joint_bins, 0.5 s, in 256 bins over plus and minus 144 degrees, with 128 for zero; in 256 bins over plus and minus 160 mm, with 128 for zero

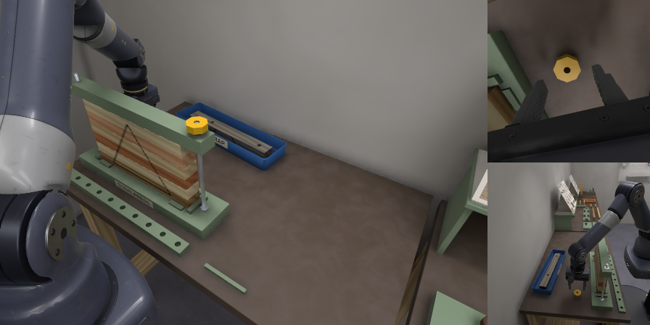R joints -37 53 71 0 56 -54, 491 323 864, 1 0 -100, 100 2 1, 62. Torso joints 499. Base. Camera 26 -363 1363, 64 45 -62, 58 -81 2

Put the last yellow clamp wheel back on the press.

128 131 129 128 124 124 144 128 128 128 128
